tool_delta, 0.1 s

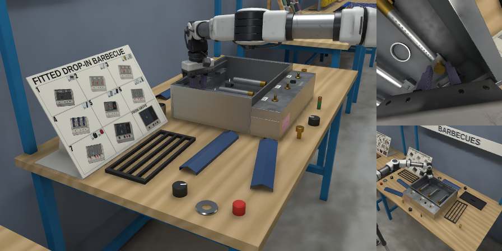R 28 461 1292, 0 100 0, -85 0 -53, 33. Base. Camera 543, -1 42 91, 100 2 0

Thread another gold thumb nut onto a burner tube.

R502499464500500498500 B500500500
